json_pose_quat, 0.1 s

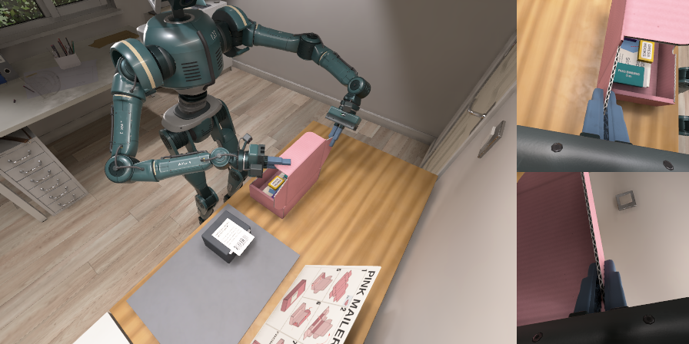R 566 -71 1053, 78 62 -6, 7 1 100, 6. L 599 158 1003, 2 -61 -79, -100 0 -2, 2. Base. Camera 853 -514 1621, -44 48 -76, 74 67 -1
{"right": {"position": [0.566, -0.071, 1.053], "rotation": [0.285, 0.329, 0.650, 0.623], "gripper": 0.006}, "left": {"position": [0.599, 0.158, 1.003], "rotation": [0.222, 0.665, -0.672, 0.237], "gripper": 0.002}, "base": [0.000, 0.000, 0.000]}

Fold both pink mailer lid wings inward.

{"right": {"position": [0.567, -0.070, 1.045], "rotation": [0.328, 0.286, 0.628, 0.645], "gripper": 0.008}, "left": {"rotation": [0.224, 0.666, -0.672, 0.235], "gripper": 0.000}}
